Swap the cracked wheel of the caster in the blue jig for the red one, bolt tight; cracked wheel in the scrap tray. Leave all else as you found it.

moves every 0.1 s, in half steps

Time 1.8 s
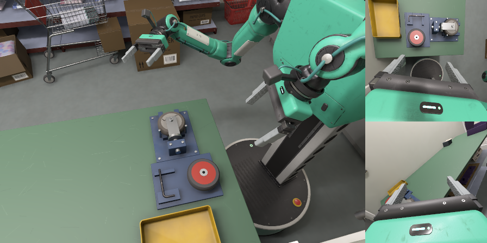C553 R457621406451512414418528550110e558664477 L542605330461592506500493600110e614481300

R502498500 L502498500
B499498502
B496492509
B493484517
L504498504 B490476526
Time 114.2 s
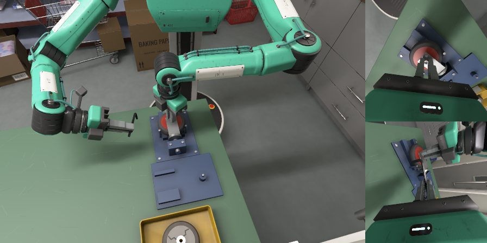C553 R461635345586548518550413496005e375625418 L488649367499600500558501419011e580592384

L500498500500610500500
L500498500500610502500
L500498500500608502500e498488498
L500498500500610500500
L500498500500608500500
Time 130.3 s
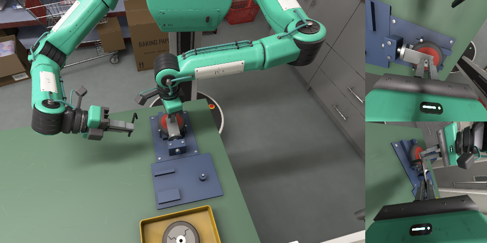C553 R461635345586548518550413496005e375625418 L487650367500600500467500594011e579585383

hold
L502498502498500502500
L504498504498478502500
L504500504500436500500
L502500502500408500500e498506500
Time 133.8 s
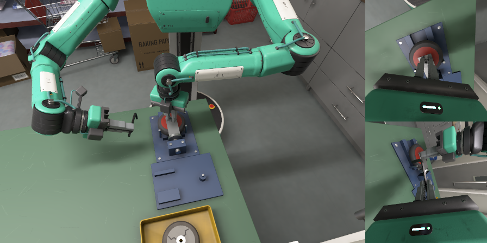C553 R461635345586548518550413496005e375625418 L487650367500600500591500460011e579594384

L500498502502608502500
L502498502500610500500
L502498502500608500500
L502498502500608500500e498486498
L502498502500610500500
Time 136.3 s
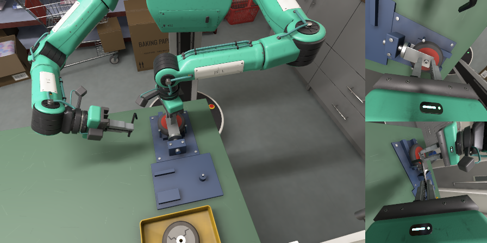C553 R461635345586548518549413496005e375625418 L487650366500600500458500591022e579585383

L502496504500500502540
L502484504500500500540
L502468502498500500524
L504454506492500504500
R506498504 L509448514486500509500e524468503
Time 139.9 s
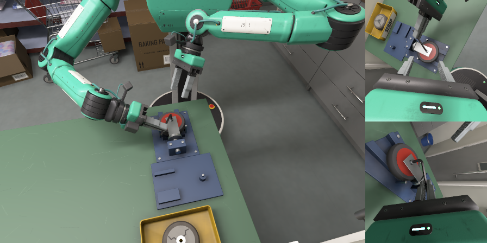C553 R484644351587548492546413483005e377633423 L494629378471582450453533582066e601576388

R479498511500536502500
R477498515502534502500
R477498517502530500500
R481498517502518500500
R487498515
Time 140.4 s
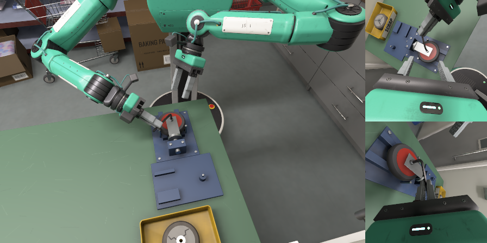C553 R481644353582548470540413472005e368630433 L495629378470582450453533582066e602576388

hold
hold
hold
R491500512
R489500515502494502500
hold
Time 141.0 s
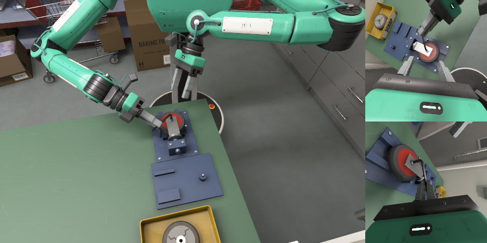C553 R480643353583547470540413472005e367630434 L495629378470582450453533582066e601576388

R491500512
hold
hold
R489500515500502502500
R489500515500506502500e488488507
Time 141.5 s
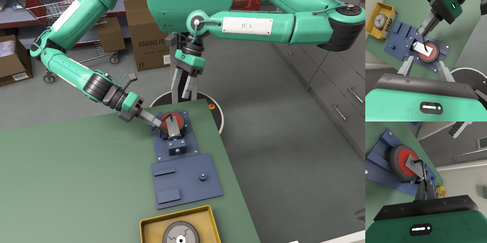C553 R480643354582547468539412471005e367630434 L495629378470582450453533582066e601576388

R489500515
R491502512502498504500
hold
hold
R491500514
R491500516
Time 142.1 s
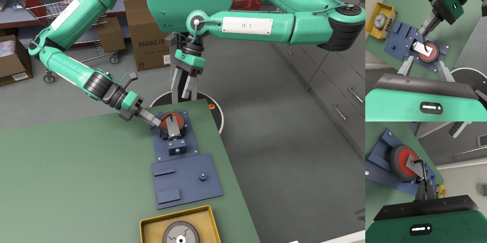C553 R479643354582547467539413470005e366629435 L495629378470582450453533582066e601576388

hold
hold
R493502514
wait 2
R496504508504496500500
R500504504506496498500
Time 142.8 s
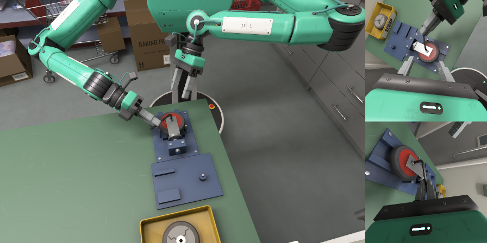C553 R479643354582547468538412470005e366629435 L494629378470582450453533582066e601576388

R500504502506498500500
R500504502504498502510
hold
hold
hold
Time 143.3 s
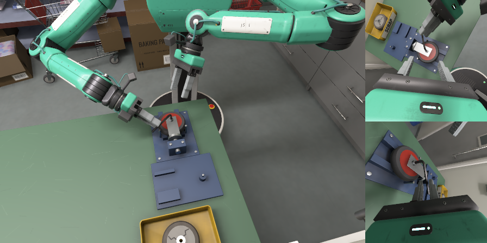C553 R479644354583547470537413468015e366629435 L494629378471582450453533582066e601576388

hold
R506498500498504502500
R510500497496508502500
R510500497496508502500
R508500498498506502500
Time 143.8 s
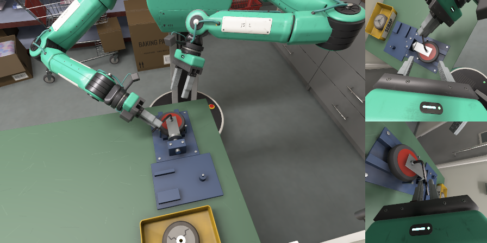C553 R480645353581548465537413468015e367630434 L494629378471582450453533582066e601576388

R506498500498504502500
hold
R502498502
hold
R502498502500500500485
hold
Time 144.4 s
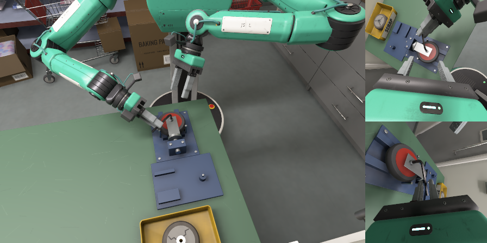C553 R481645353580548464538413467014e367630434 L494629378471582450453533582066e601576388

hold
hold
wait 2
R496498508
R493498516
R493498520
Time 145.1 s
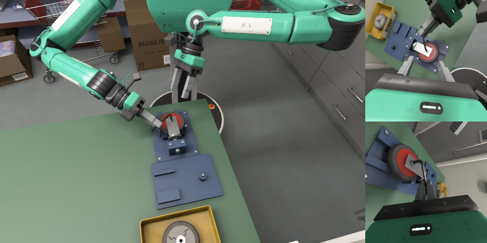C553 R480644354580548463537413468005e366630435 L494629378471582450453533582066e601576388

R493500522
R493502520
R495502520
hold
hold
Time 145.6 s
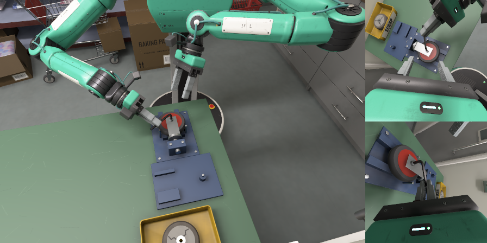C553 R479644354580547462536412468005e365629436 L495629378471582450453533582066e601576388

hold
R495504520502498504500
R493504522502500504500
R493504520502500502500
hold
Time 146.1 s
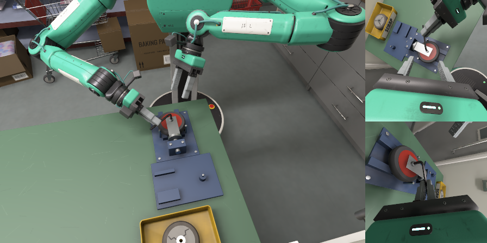C553 R479644355579546460535412468006e365629437 L495629378470582450453533582066e601576388

hold
R493504516
R491502514
R489502515504498504500
R489502517504498504500
hold
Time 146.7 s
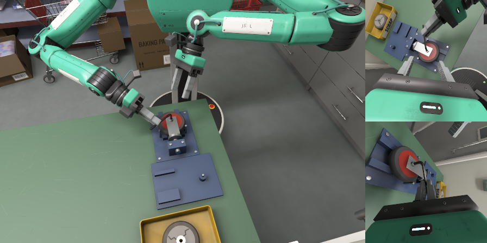C553 R479644355579547460535412467006e365629437 L495629378470582450453533582066e601576388

hold
hold
R498502506504490502500
R506502498504484502500
R508502498502486502500
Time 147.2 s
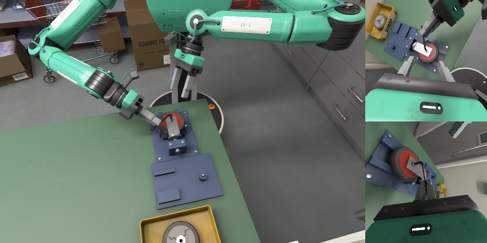C553 R479644355582547467538413468005e366629435 L494629378471582450453533582066e601576388

R506502498
R504500500500498502500
R504496500
R502488500
R502478500500500500500 L504496504500500500540
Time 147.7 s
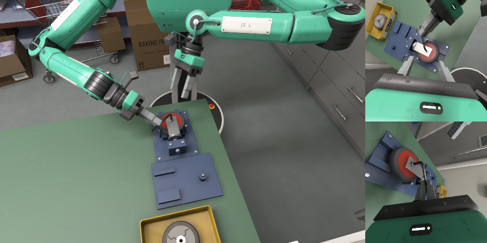C553 R480642354582548469539413468005e367629434 L494629378471582450453533582066e601576388

R500468498506506498500 L515486513500500500540
R500464494512510497500 L527472523500500500537
R499474488518516497500 L544454536
R499490482522522495500 L556442545
R499498480526526495500 L560440547
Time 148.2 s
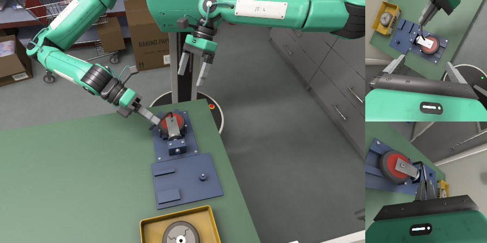C553 R479637351579550465530418451005e367627431 L505619386471582450453533582110e610570392

R497498480526526495500 L556444543
R497498480526524495500 L544456534
R497498480526524493500 L529472523
R495500480526526495500 L513486511
R495500480528526495500
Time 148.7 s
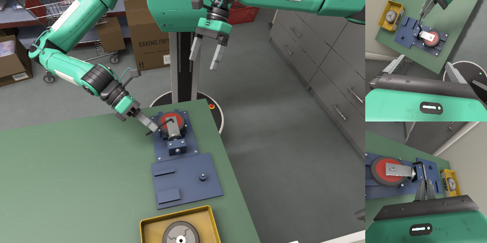C553 R478637345573555460511433427005e370628427 L513611392471582450453533582110e619564398

R495498482528524495500
R495498482526524495500
R497498482526526495500 L502498504
R497498482526526495500
R497500482526524495500
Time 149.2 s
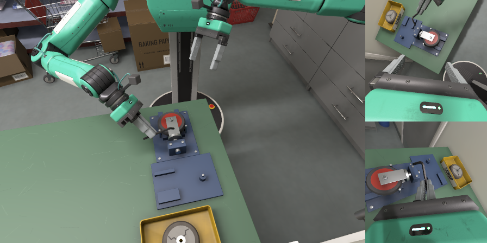C553 R477637339567562458489453412005e373628423 L513611392471582450453533582110e619563398

R495500482526524493500
R497498482526524493500
R497500482528526495500
R499502482528526495500
R501502482526524495500
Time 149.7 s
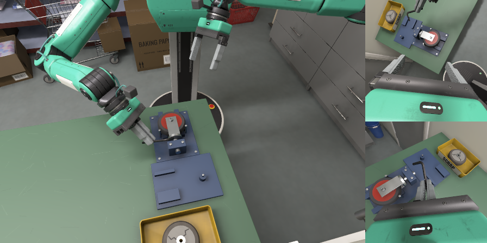C553 R476638334562568460465478409005e378629418 L513611392471582450453533582110e619563398

R501504482526524495500
R503506484526524495500
R503508484526524495500
R505508482526524495500
R507508482526524495500
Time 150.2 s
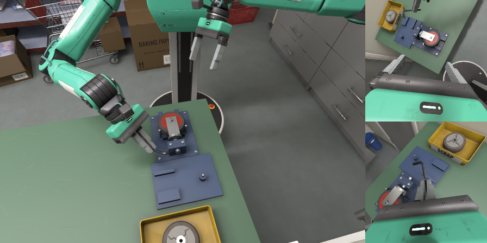C553 R476641328557574465445503417005e384629413 L513611392471582450453533582110e619563398

R507510484526526495500
R509512484526526495500
R511512483526524495500
R509512484526524495500
R509512482526526495500
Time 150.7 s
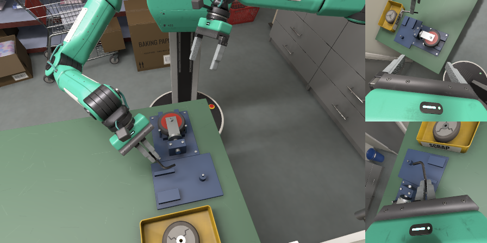C553 R479645323554579471428525436005e391630407 L513611392471582450453533582110e619563398

R509512482526526495500
R511512483526524495500
R511514483526524495500
R511512483526524493500
R509512482526526493500
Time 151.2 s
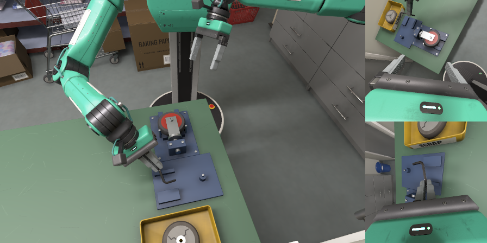C553 R482649318553582479418543463005e399630402 L513611392471582450453533582110e619563398

R509514484526524495500
R507526488522520497500
R505538490516516497500
R504536496
R502528500
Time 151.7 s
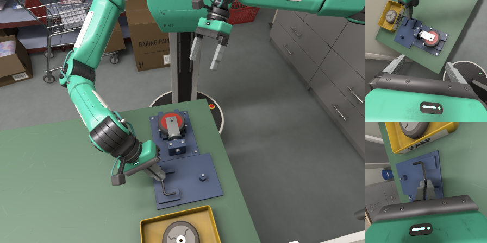C553 R483657315553583484415550481005e405632400 L513611392471582450453533582110e619563398

R500518502
R500510502
hold
R500500502
hold
hold
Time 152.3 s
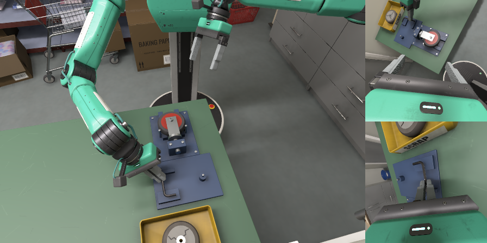C553 R483660315553583484415550481005e405633401 L513611392471582450453533582110e619563398

hold
hold
R498498502
L498500502
R498498502
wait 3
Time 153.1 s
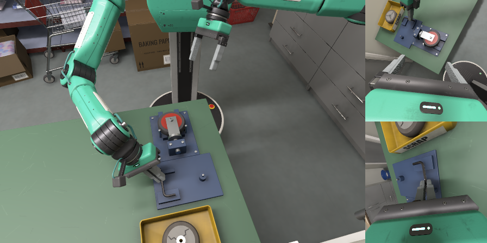C553 R483660315553583484415550481005e405633401 L513611392471582450453533582110e619564398

R500502502502500498500
R500508502502500496500
R502512504502500496500
R502510504502500498510
R500506502502500498508
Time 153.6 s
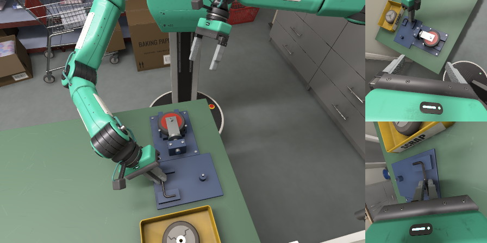C553 R483662315555582485417552482015e405634401 L513611392471582450453533582110e619564398

hold
hold
hold
hold
R492484504
R482470509
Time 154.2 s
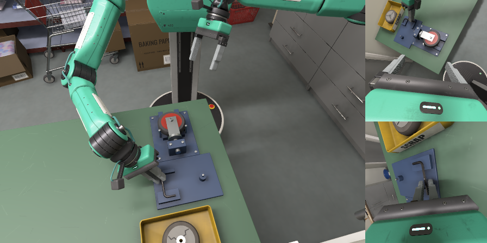C553 R482661315555582485417553482013e405634402 L513611392471582450453533582110e619564398

R471456512
R465444514500500500540
R457434516500500500540
R451426523500500500540
R447422529500500500540
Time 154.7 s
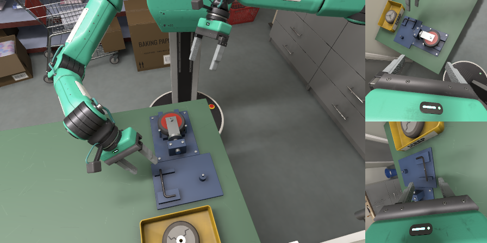C553 R470644319555582485417553482075e395629403 L513611392471582450453533582110e619564398

R447424531500498500540
R451430529500498500525
R459438524500500500500e474482507
R471454519
R481468515
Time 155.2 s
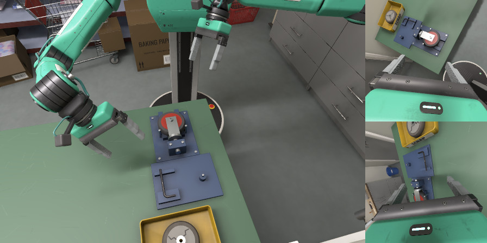C553 R459629326555582485417553482110e386623406 L513611392471582450453533582110e619564398

R490484508
hold
hold
hold
hold
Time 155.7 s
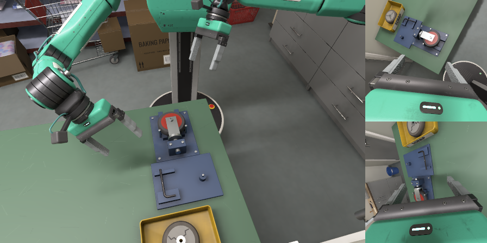C553 R459627326555582485417553482110e385622407 L513611392471582450453533582110e619564398

hold
hold
R502498502
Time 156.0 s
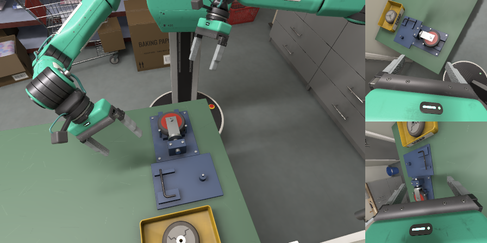C553 R459628326555582485417553482110e385622407 L513611392471582450453533582110e619564398

hold
hold
hold
hold
hold
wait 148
done
